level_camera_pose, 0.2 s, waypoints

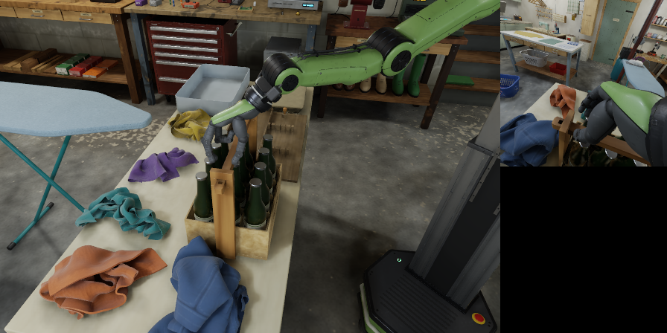R -55 456 619, -10 92 -37, -98 -2 20, 34, tips 15 23 124, 24 71 126, 7 71 125, -10 40 66. Base. Camera 773, 0 61 79, 100 -1 0
R486614405490592463402498520034t500500500i500500500m500500500r500500500 B500500500

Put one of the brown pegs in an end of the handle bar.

R486613405491592463402498520034
